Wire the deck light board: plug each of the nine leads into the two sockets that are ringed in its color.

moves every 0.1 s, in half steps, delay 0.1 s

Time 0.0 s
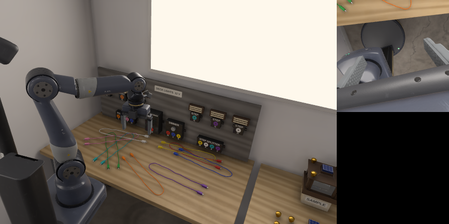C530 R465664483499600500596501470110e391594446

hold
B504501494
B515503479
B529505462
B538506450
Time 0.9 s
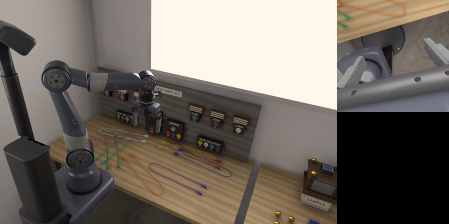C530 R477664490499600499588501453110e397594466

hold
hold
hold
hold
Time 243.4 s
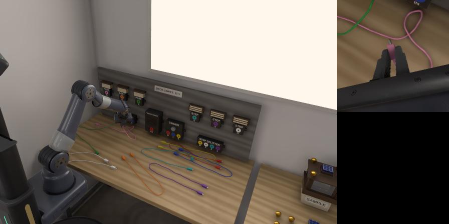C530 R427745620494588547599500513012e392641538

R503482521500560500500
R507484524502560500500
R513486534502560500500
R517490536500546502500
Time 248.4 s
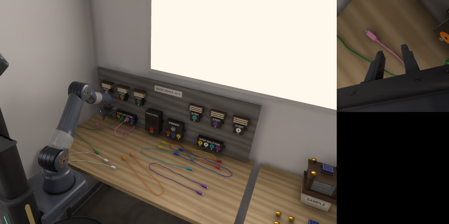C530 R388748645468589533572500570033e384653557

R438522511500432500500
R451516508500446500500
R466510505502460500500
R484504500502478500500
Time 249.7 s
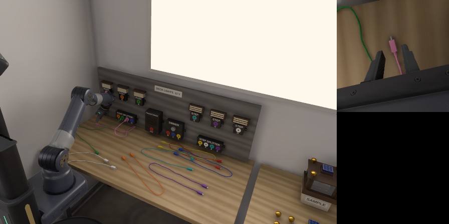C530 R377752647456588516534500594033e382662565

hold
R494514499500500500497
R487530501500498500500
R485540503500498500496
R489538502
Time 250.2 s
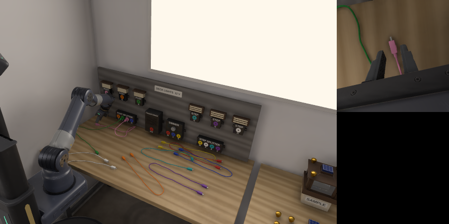C530 R375757648456588515533500594026e382665567

R494534499
R498524500
R500512500
hold
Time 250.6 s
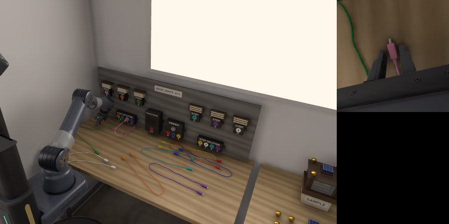C530 R374763648456588516533500594026e382668569

hold
R500502498500500500474
hold
hold
hold
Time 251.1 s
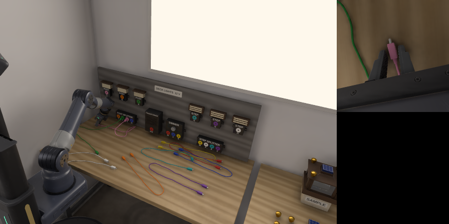C530 R374763648456588515533501594014e382668569

R500502500
hold
R500488500
R502462500502504500500
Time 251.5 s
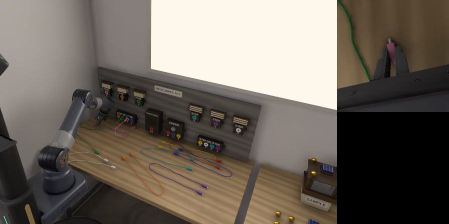C530 R374763648456588515533500594012e382668569

R504430499500518500500
R510408500500540500500
R516402502500558500500
R520406500500570500500
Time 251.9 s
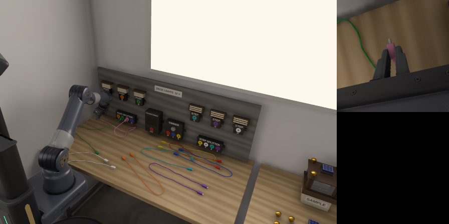C530 R376745649462588527558500582012e379655560

R522410501500574500500
R524410501502576502500
R525412499500578502500
R523410497500578500500
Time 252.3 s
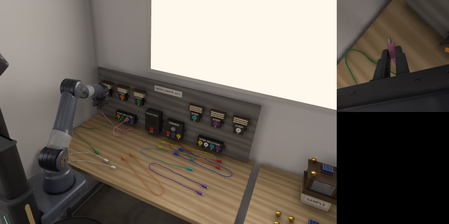C530 R381726649482588543593500537012e374642548

R523410497500578500500
R524410495500578502500
R527416498500576502500
R530420505502574500500
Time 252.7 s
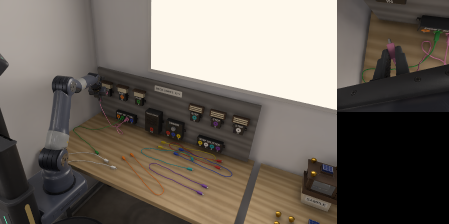C530 R387707649509589546598500480012e369637541

R530438515500558500500
R527466526500532500500
R521490525500514500500
R510498512
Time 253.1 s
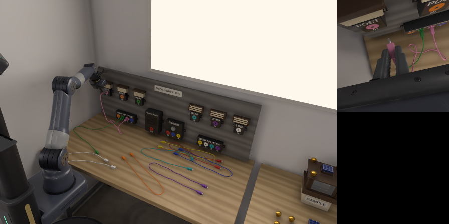C530 R392699654522588541588500453012e369641546

R502498500
hold
hold
hold
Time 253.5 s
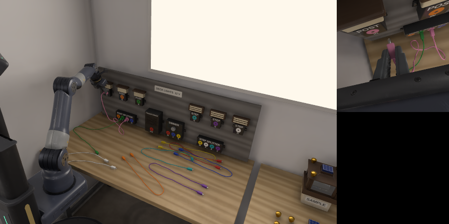C530 R392699654522588541588500453012e369641547

hold
R488514508
R476530517
R472536526
R475534529
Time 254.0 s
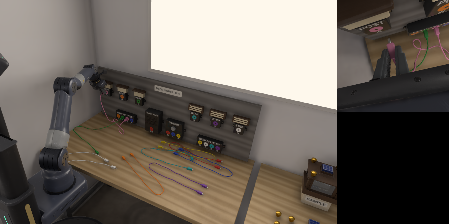C530 R388704658522588541588500453012e367644551

R488524528502500500500
R499512524
R506504520
R511500517
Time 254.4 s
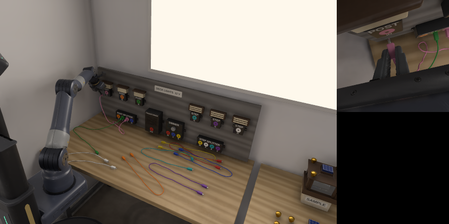C530 R387708664522588541588500453012e367648556

R511496517
R511496517
R513498517
R513500523
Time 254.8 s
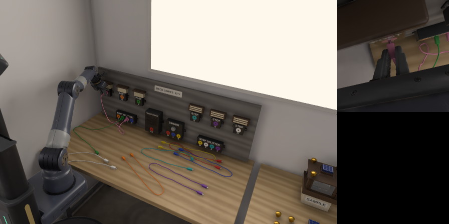C530 R389708667522589540588500453012e368652560

R512500521
hold
hold
R503498503
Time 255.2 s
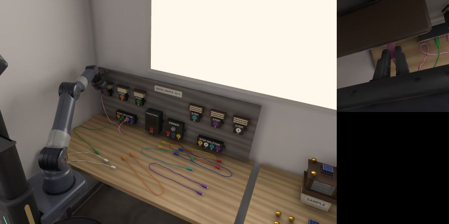C530 R389708668522589540588500453012e368654561

R499498496
R497498493
hold
hold
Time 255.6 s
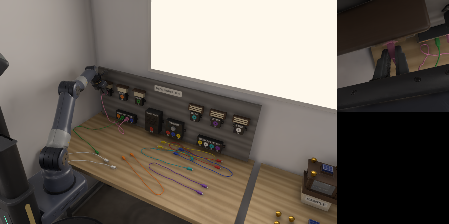C530 R389708668522588542588500453012e368652559

R499496494500500500510
R499496494500500500509
hold
R500500498
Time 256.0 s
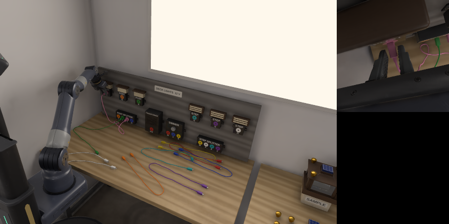C530 R389708667522588542588500453021e368651559

R499494496500500500507
R492472480
R480448459500498500505
R465446429
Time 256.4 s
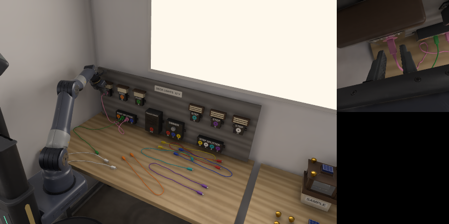C530 R387702663522588542588500453030e367647555

R454462404
R462488387500496502500
R483516384500488502500
R526540391500478500500
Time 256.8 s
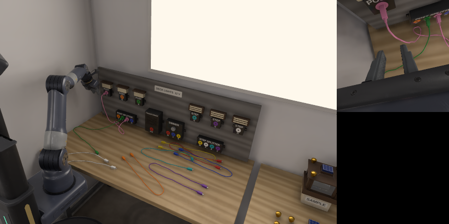C530 R379700641520588543590500457030e364632533

R562552405498470500500
R579556413498468500500
R581556413498466500500
R581556413498466500500
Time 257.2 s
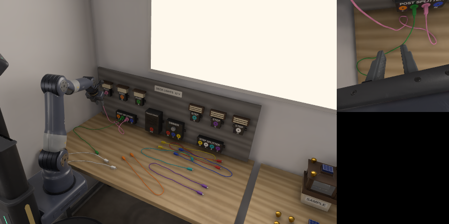C530 R394712621509588546598500480030e368627519

R583556414498466500500
R583556412498464498500
R581556413500464498503
R579558411498464500500
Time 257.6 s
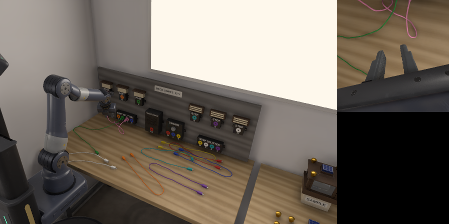C530 R412724602497588547600501506033e375627515

R579558413498466498500
R581558411498466498500
R579558411498464498500
R579556413498464498500
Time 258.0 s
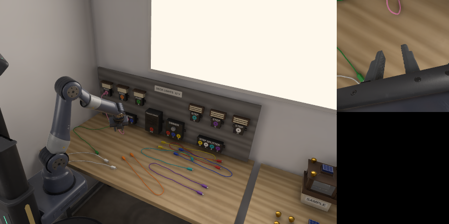C530 R429736583485588545595500531033e389630516

R579558411498464500500
R576556414498466500500
R571552419498468498500
R557540435500476498500
